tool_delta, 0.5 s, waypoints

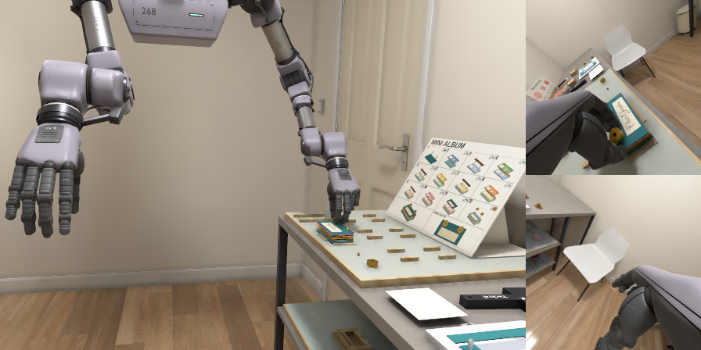R -288 162 602, 0 100 0, 23 0 -97, 96, tips 15 -12 123, 26 105 124, 5 106 125, -16 106 122, -40 102 103. L 217 290 1148, -1 100 2, -18 -2 98, 31, tips 15 -24 124, 22 -70 126, 5 -70 125, -11 -40 66, -27 -38 59. Base. Camera 1154, 0 15 99, 100 -3 0

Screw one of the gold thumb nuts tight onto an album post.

R500500500 L501498500501500413500t500501500i500500500m500500500r500500500l500500500 B500500500
